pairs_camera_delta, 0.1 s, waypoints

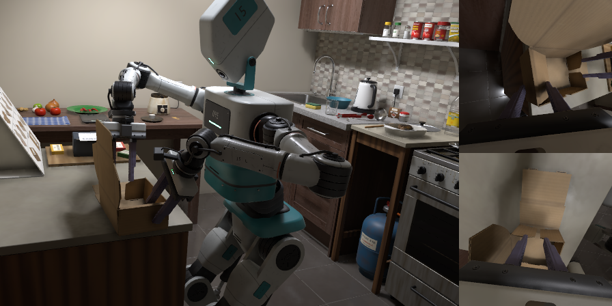R -324 74 1271, -2 100 3, 88 1 47, 43. L -201 151 1129, -53 67 52, -36 -73 58, 54. Base. Camera 1385, 9 -96 -28

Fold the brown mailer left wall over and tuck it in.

R: position x=+0 y=+7 z=+5 rotation rx=+0.4 ry=+0.0 rz=-0.7 grip=+1 | L: position x=-1 y=+11 z=+2 rotation rx=-23.2 ry=-0.4 rz=-9.7 grip=-23 | base forward=+0 left=+0 turn_left=+0.0
